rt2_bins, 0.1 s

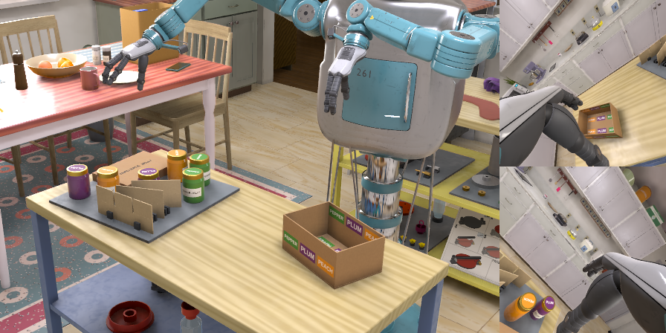R 425 -640 327, 32 -22 -92, 91 -21 36, 96, tips 15 -12 123, 21 106 124, 4 106 125. L 345 -34 347, 0 0 -100, -100 0 0, 96, tips 15 12 123, 21 -106 124, 4 -106 125. Base. Camera 1831 510 854, -81 -43 -40, -47 88 1

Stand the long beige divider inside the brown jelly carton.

0 136 115 118 129 129 119 0 128 128 128 128 128 128 128 128 128 128 128 128 128 128 128 0 128 128 128 128 128 128 128 128 128 128 128 128
